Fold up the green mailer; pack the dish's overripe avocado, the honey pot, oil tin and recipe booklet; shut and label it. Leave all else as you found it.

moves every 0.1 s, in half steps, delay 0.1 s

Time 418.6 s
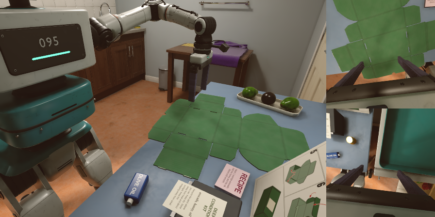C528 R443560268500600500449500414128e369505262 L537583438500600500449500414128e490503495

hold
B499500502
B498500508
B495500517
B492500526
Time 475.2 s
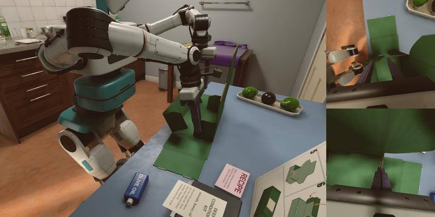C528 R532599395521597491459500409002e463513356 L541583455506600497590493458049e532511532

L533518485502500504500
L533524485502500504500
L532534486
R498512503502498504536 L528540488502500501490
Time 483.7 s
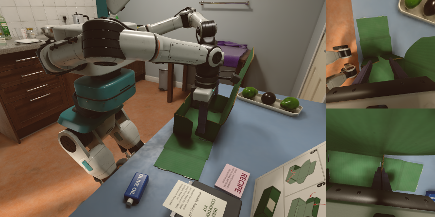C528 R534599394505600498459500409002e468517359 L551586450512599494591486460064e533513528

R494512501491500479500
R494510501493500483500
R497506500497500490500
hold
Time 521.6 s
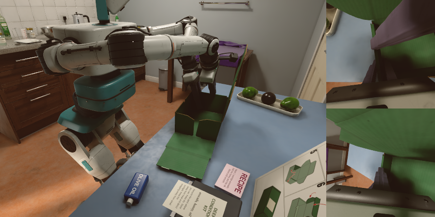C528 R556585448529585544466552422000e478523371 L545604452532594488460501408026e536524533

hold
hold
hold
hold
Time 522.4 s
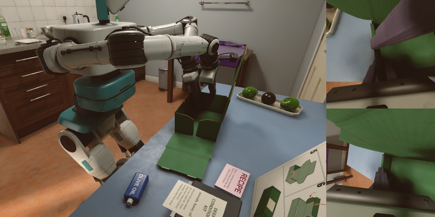C528 R556585448529585544466552422000e478523371 L545604452532594488460502408026e536524532

hold
hold
R492520494
R490510490
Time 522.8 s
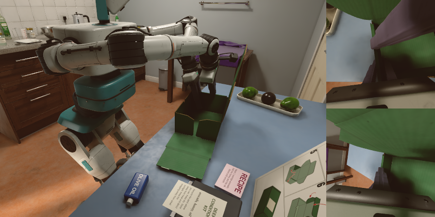C528 R556585448529585544466552422000e478523371 L545604452532594488460502408026e536524532

R490502490
R490498490
R496494495
hold
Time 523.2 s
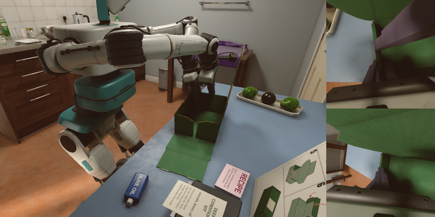C528 R554585446528586543465551421000e477522370 L545605452532594488460502408026e536524533

hold
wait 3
R497500500
hold
hold
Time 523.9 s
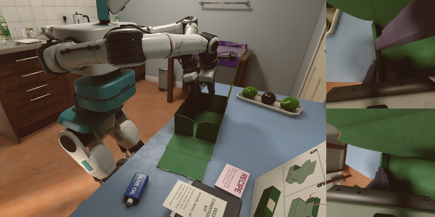C528 R554584446528586542465550421000e477522370 L545605452532594488460502408026e536523533

hold
R490488483 L498500499500498500494
R480476463 L497498500
R473472439493500500500 L498478499
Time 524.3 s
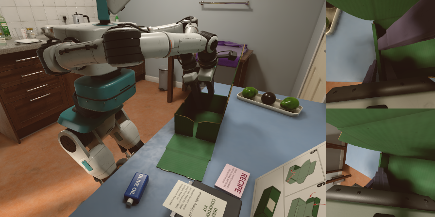C528 R553583444528586542465550421000e476521368 L545605452532594488461501408026e536523532

R470474425486500502500 L500456500
R471484413478502504500e465466473 L500436500
R477496405470502503500e470462483 L500424500
R480502402466502503500e475466490 L500426500
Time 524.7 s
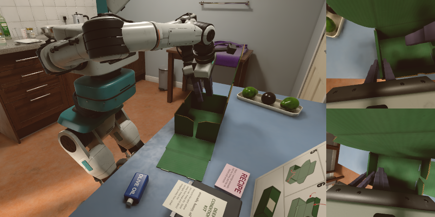C528 R546578426528591531464540416000e469516361 L545594452532594488461501408020e535520533

R480500402466502503500e477470491 L504440501502500501500
R478498400465502504500e479472492 L521464505513500507500
R480500402467502505500e480476493 L533484509521500512500
R482510406468502504500e482482494 L525504506516500512500
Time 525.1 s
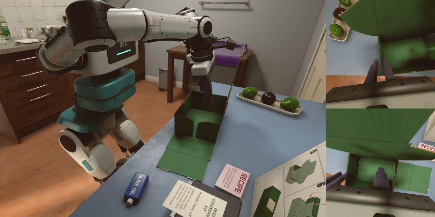C528 R542578405526596507462516409000e463509358 L548583453529596493460505408020e533514533

R485518415470502503500e485490494 L510518503
R493526448482502502500e495500497 L502522501
R501532481 L500520500
R502534497 L499524502
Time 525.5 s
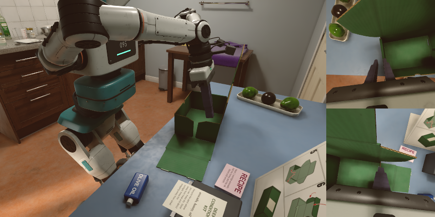C528 R539582390524597490461501408000e460507357 L550585453525597498460508409020e534514530

R502528501 L500530503
R499518502
R496512502 L500530503
R493514503
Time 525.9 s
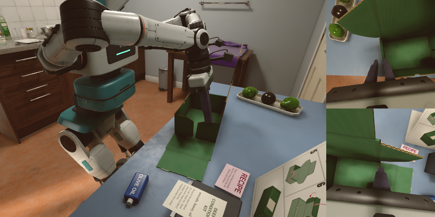C528 R539586391525596490461500408000e461509356 L550585453526597497460507409019e534515530

R493514503
L500530503
R500506500
R501490498
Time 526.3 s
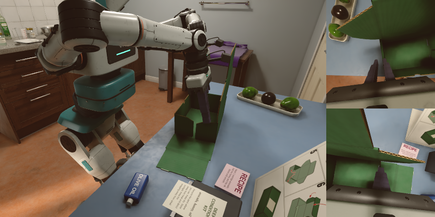C528 R538587391525596490461500408000e461509356 L550585453526597497460507409019e534515530

R500476500
R503476500
hold
hold
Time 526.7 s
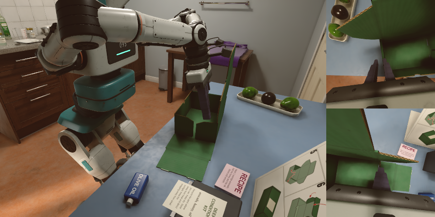C528 R537583391524596490461500408000e460508356 L550585453525597497460507409019e534515530

hold
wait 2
R506504499
hold
hold
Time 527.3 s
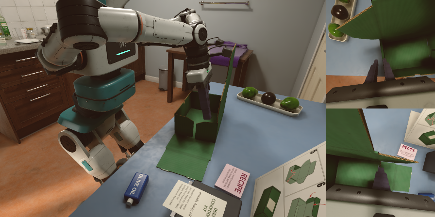C528 R538583391524597490461500408000e460508356 L550585453525597497460507409019e534515530

hold
R485504477509498504500
R465504450520498507500
R445506426530496507500
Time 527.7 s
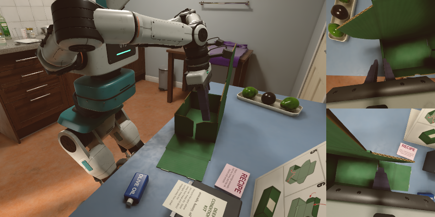C528 R535583388523597494461504408000e458509354 L550585453525597496460507409019e534515530

R434508413534496507500e402542427
R428508409535496510500e404542441
R430510408535496510500e414544455
R438530408529496508500e427546467 L501530506499500502500
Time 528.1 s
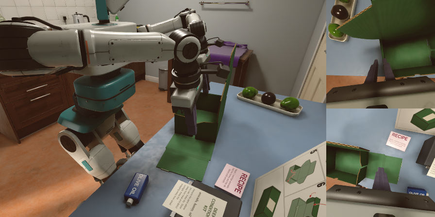C528 R520584369517597520463525410000e439517339 L550585453525597497460507409019e534515530

R447554413520498507500e446542479 L503530510495500504500
R461580430e471540486 L505530511493500507500
R479594450e484536491 L505530513493500507500
R495582479e498528496 L505530513494498505500
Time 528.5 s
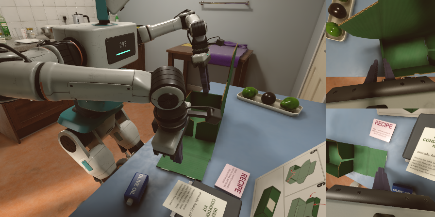C528 R510597353514594532463535414000e426527334 L550585454523597490460500409020e534516535

R505558503500500500500e510516500 L505530513498498503500
R506530509
R505510503
L503530507504500501500
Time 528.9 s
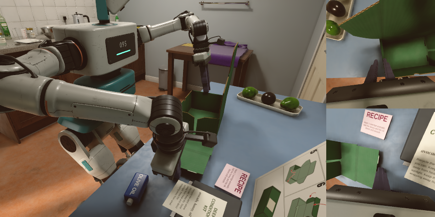C528 R509608352514594532464535414000e427531333 L551585455521597486460495408020e533518539

hold
hold
hold
R505500506
R508496513
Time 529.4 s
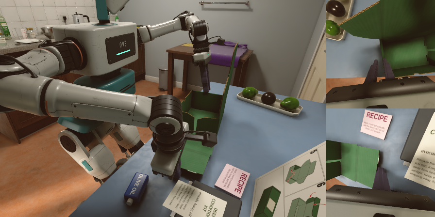C528 R509608352514594532463535414000e427531333 L551585455521597485460495409020e533518540

R508486513 L501528506508498499500
R506474512 L500528503510498497500
R508462516504500498500 L500528500512500497500
R511454523508500496500 L500528500515500496500
